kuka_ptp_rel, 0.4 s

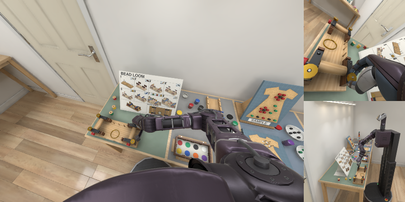R joints 43 29 -88 116 14 -65 55, 365 41 87, -1 0 -100, 79 62 0, 17, tips 10 25 103, 20 53 105, 6 56 105, -8 36 47, -18 35 43. Torso joints 788. Base. Head -8 55. Camera 122 -11 698, 57 -8 -82, -14 -99 0

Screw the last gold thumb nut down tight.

PTP_REL {A1 4.24, A2 2.02, A3 -2.78, A4 -0.67, A5 6.67, A6 8.17, A7 -9.07}
GRIP(22.0)
SET_thumb({thumb_x -12.8, thumb_y -32.4, thumb_z 13.4})
SET_index({index_x 2.2, index_y 17.8, index_z 5.9})
SET_middle({middle_x 1.2, middle_y 18.7, middle_z 7.0})
